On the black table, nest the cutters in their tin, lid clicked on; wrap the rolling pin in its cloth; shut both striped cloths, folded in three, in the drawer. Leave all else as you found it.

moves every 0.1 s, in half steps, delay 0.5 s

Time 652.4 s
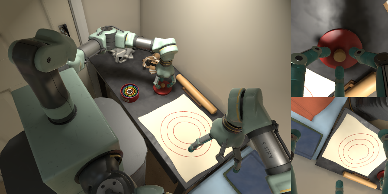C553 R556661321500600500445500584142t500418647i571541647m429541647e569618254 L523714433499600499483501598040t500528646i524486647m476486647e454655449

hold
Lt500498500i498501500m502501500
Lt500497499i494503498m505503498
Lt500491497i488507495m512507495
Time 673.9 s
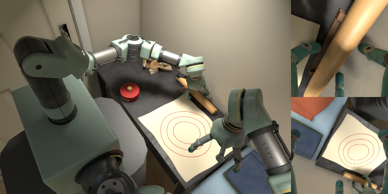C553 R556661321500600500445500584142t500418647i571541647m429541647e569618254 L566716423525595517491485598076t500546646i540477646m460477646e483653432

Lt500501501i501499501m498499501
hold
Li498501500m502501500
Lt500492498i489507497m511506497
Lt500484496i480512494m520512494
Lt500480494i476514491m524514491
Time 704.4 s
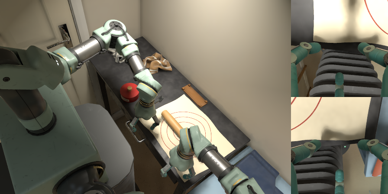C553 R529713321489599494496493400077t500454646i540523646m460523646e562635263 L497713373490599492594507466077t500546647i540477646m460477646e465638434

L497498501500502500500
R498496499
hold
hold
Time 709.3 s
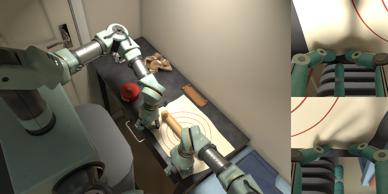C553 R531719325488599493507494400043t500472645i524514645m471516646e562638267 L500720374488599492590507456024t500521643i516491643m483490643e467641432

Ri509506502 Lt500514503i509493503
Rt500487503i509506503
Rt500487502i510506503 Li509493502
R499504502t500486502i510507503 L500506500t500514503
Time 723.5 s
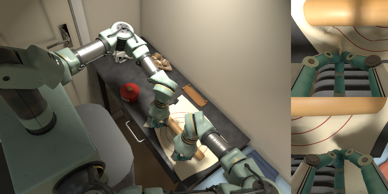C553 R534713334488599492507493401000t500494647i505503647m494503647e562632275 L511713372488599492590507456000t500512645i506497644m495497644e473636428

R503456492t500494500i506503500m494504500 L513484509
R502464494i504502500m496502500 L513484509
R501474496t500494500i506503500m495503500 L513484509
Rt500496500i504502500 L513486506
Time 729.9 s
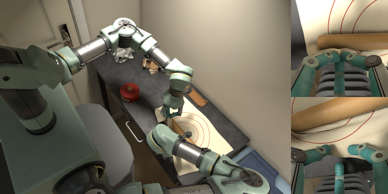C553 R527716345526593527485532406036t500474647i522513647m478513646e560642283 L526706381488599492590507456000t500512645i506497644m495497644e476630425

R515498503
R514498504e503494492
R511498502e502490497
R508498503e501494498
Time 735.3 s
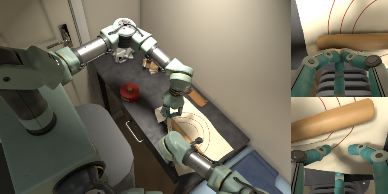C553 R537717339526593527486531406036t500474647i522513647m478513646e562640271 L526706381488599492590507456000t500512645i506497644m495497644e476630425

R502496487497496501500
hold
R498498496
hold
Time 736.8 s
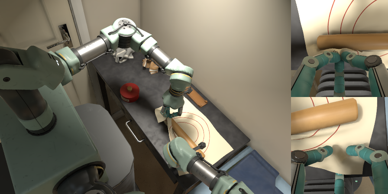C553 R539717332524594525492527404026t500479645i518510645m482511645e561638263 L526706381488599492590507456000t500512645i506497644m495497644e476630425

Rt500500501i502501502m499501502
Rt500502499i498499499m502498499
R496498499t500508497i490494495m511494495
Rt500501500i499499500m501499500
Rt500504499i495497498m505497498
Rt500497502i504502503m497502503
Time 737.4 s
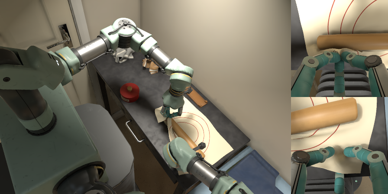C553 R539717332524594525492527404021t500481645i516509645m484509645e561638263 L526706381488599492590507456000t500512645i506497644m495497644e476630425

Rt500505498i494497497m506496497
Rt500498501i502501501m498501501
Rt500504498i494497497m506497497
R496498499t500498501i503502502m498502502
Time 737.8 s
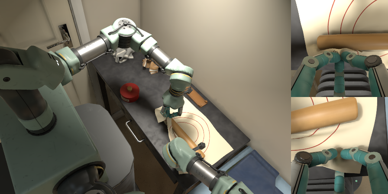C553 R538717332524594525492527404010t500486644i511506643m489506643e561638263 L526706381488599492590507456000t500512645i506497644m495497644e476630425

Rt500506497i493496496m508496496
Rt500513494i485491490m516491490
R497498498t500515492i482489487m518489487
Ri482491488
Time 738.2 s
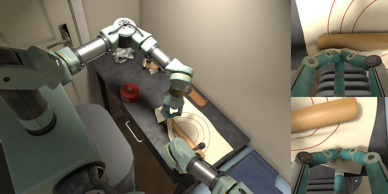C553 R538717332524594525492527404007t500487644i509505643m491505643e561638263 L526706381488599492590507456000t500512645i506497644m495497644e476630425

Rt500513493m518490487
R496498499i482492488
R496498499
Rt500513492
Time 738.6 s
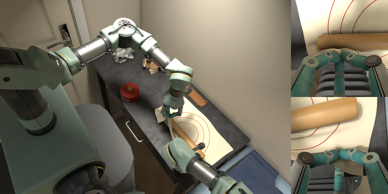C553 R538718332524594525492527404000t500491643i507502642m493503642e561638263 L526706381488599492590507456000t500512645i506497644m495497644e476630425

R496498499i481492487m519489486
hold
hold
R496498499
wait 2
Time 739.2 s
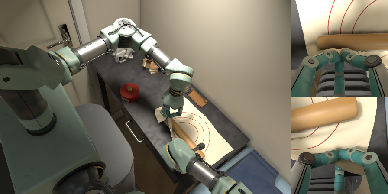C553 R538718331524594525492527404000t500492643i507502642m494504643e561638263 L526706381488599492590507456000t500512645i506497644m495497644e476630425

hold
R498496499499498502500
R500494500497498501500
R503490502495496504500
R507486504492496504500
R508482506491494506500
R507480507488492507500
R509478508487492508500
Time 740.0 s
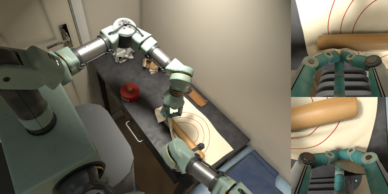C553 R537718331523594524493527404000t500492643i507502642m494504643e561639263 L526706381488599492590507456000t500512645i506497644m495497644e476630425

R509478508487492508500
R510478507487492508500e503466514
R512478508489490509500
R510480507489492509500
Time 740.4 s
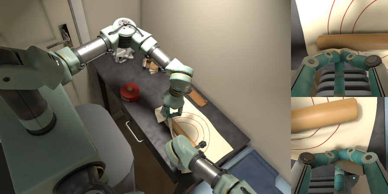C553 R539716332520596521494523403000t500492643i507502642m494504643e562636263 L526706381488599492590507456000t500512645i506497644m495497644e476630425

R509480508490492508500
R506484506491494506500
R504486505
R501492503496498502500
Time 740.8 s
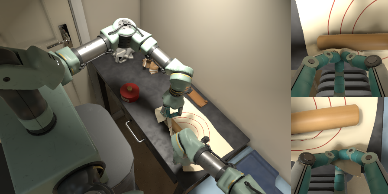C553 R540713333515598516498516401000t500492643i507502642m494504643e562632265 L526706381488599492590507456000t500512645i506497644m495497644e476630425

hold
hold
hold
hold
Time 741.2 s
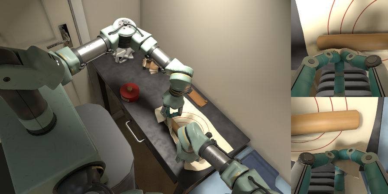C553 R542711334511599511501511401000t500492643i507502642m494504643e562628267 L526706381488599492590507456000t500512645i506497644m495497644e476630425

R500496500499498502500
R503492502496498502500
R510488507494498506500
R515484510491496506500
R520480513489494509500
R523478515489494509500i481492487 L499498502
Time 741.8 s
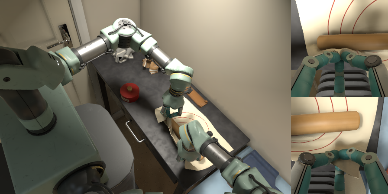C553 R542710334510599510502510401000t500492643i507502642m494504643e562627268 L526706381488599492590507456000t500512645i506497644m495497644e476630425

R523478515488494511500
R523478515490496512500
R525480517490496512500
R525484517488498514500 L497496501
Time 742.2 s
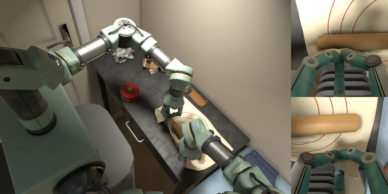C553 R543710334508599508503508400000t500492643i507502642m494504643e562626268 L526706381488599492590507456000t500512645i506497644m495497644e476630425

R524486518488498514500
R524488518490500515500
R523490515491500513500 L498498503
R523492515492500512500 L501498503
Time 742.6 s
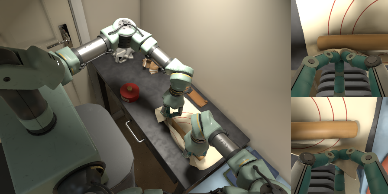C553 R547707337502600502506502400000t500492643i507501642m494504643e562623271 L526706381488599492590507456000t500512645i506497644m495497644e476630425

R520496513492500512500 L504498505499500502500
R519498515493500510500 L506498506497500505500
R516500513493500510500 L509500508496500507500
R516500513494500508500 L509500511496500507500
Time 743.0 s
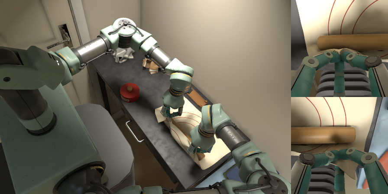C553 R551705339494600496507496400000t500492643i507501642m494504643e562622275 L526705381488599492590507456000t500512645i506497644m495497644e476630425

R516500513494500508500 L511500512496500507500
R514500512496500507500 L513500513496500507500
R514502512496500507500 L514500512494500508500
R515502510496500507500 L512500510494500508500
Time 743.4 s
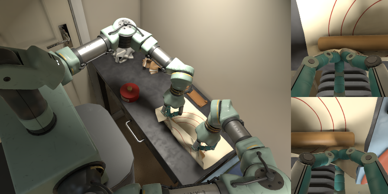C553 R555704341488599492507493401000t500492643i507501642m494504643e561622279 L526705382487599491590508456000t500512645i506497644m495497644e477630425

R515502510494500508500 L512502510494500508500
R515504510494500508500 L512502510493500507500
R514504512494500508500 L512504510494500508500
R512506510494500508500 L512502510496500507500
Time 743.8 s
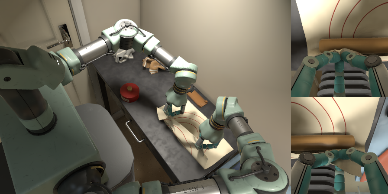C553 R557705343484598489508490401000t500492643i507501642m494504643e561623283 L528706383484598489589510456000t500512645i506497644m495497644e478630423

R512506510494500506500 L512504510496500507500
R513506509494500506500 L511502512496500507500
R512504510496500507500 L512504510496500507500
R512504510496500507500 L511502509496500507500
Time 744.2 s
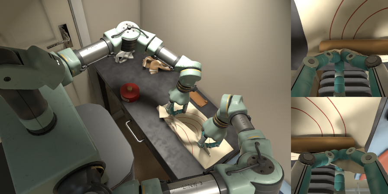C553 R560705345479597487508488401000t500492643i507501642m494504643e560624287 L531706385479597486589513456000t500512645i506497644m495497644e480631421

R509502508496500507500 L509502508497500505500
R506502506 L506500506498500503500
R502500501
L499498502499500502500
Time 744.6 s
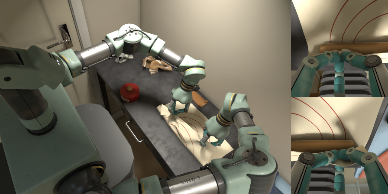C553 R562707346475595483509485401000t500492643i507501642m494504643e560626291 L533707387475595483588515455000t500512645i506497644m495497644e482632418

hold
hold
hold
hold
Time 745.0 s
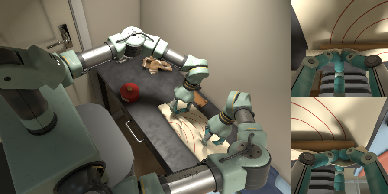C553 R564707348472594482509483402000t500492643i507501642m494504643e558627296 L535708388472594481588517455000t500512645i506497644m495497644e484633416

hold
hold
R497496498
hold
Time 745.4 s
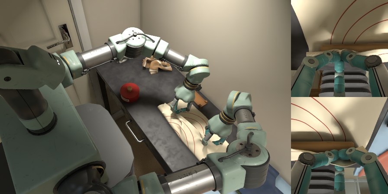C553 R564708348472594481509483402000t500492643i507501642m494504643e558627296 L535708389472594481588517455000t500512645i506497644m495497644e485633415

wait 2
R498498499
R500500500 L497498501
R503504502 L497500501
R505506503 L499502502501500498500
R507508504 L499502502
R508510506 L499504502
R508510506 L499504502501500498500
R508510506 L499504502
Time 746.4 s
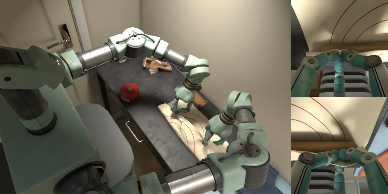C553 R564708348472594481509483402000t500492643i507501642m494504643e558627296 L535708389472594481588517455000t500512645i506497644m495497644e485633415

R506512506501500498500 L501504503502500497500
R504514505502500497500 L501504503
R502516504503500495500 L501504503
R503514502503500495500 L501502503
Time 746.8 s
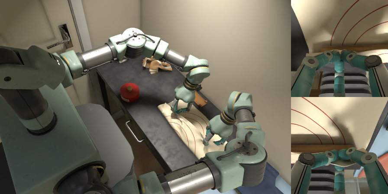C553 R566709348471594481509483402000t500492643i507501642m494504643e558629297 L535709389472594481588517455000t500512645i506497644m495497644e485634415

R502514501503500495500 L499502502501500498500
R502512501503500495500 L499502502
R500510500 L499502502
R499508502502500497500 L499500502501500498500
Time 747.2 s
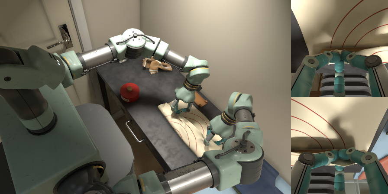C553 R567712350472594481509483402000t500492643i507501642m494504643e557630299 L536710389473595482588516455000t500512645i506497644m495497644e485634415

hold
hold
hold
hold
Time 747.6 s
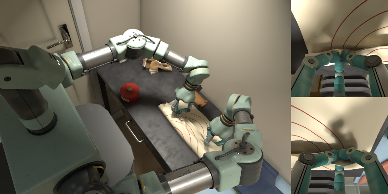C553 R568714350475595483509485402000t500492643i507501642m494504643e557632299 L536711390474595482588516455000t500512645i506497644m495497644e485635415

hold
hold
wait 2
Rt500510495i485494491m515491490
Rt500508496i488496493m512493492
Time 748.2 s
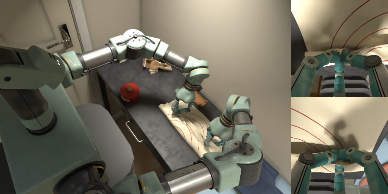C553 R568715350475596484509485401000t500492643i507501642m494504643e558633299 L537711390474595483588516455000t500512645i506497644m495497644e485635415

Rt500507497i489497495m511494494
Rt500501499i496501498m504498498
Rt500494502i504505502m495502502
Rt500492503i507507504m492504503
Rt500492503i508507504m492504503
Rt500496501i505504502m495503502
Rt500496500i504502500m496503500
Rm497502500
Rm497502500
Rm498501501
Rt500497500i503502500m496502501
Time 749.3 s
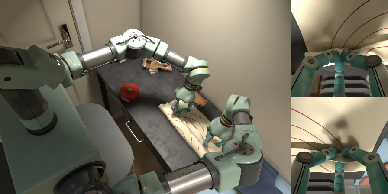C553 R568715350475596484509485401014t500484646i513507646m487507646e558633299 L537711390474595483588516455000t500512645i506497644m495497644e485635415

Rm496503501
Rt500496500i504503500m494504500
R498496499501500498500m494503500
R500494500502500497500t500497500i503501500m494503500
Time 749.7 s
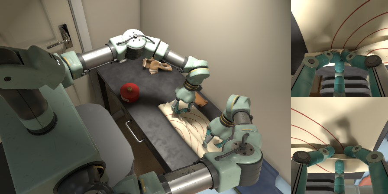C553 R568715350475596484509485401022t500481646i516509646m484509646e558633299 L537711390474595483588516455000t500512645i506497644m495497644e485635415

R503492502504500493500
R508490506506500492500t500499500
R511488509508500488500m502499500
R512486510509500487500t500499500i501501500
